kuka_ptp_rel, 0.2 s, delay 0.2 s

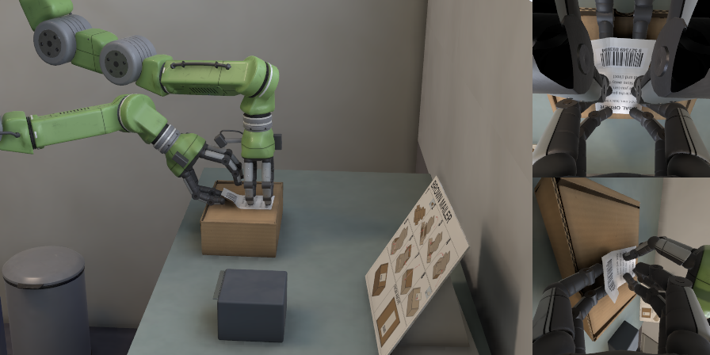R joints -43 -7 51 52 -9 -58 48, 577 164 887, 74 27 -62, 59 20 78, 43, tips 19 -32 145, 18 28 147, -18 28 147, -18 -28 146. L joints -1 26 42 27 37 -114 -31, 639 187 870, 3 1 -100, -33 94 0, 26, tips 18 21 147, 18 -21 146, -18 -21 146, -18 21 147. Torso joints 724. Base. Camera 1311 -1286 1519, -38 85 -35, 91 41 0

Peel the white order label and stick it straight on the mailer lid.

R: GRIP(44.7)
R: SET_thumb({thumb_x 0.2, thumb_y 6.5, thumb_z 0.8})
R: SET_index({index_x 0.0, index_y -9.3, index_z -1.3})
R: SET_middle({middle_x 0.0, middle_y -9.3, middle_z -1.3})
R: SET_ring({ring_x 0.0, ring_y 15.6, ring_z 1.0})
L: PTP_REL {A1 0.01, A2 0.07, A3 -0.04, A4 -0.04, A5 0.00, A6 0.01, A7 -0.01}
L: GRIP(29.5)
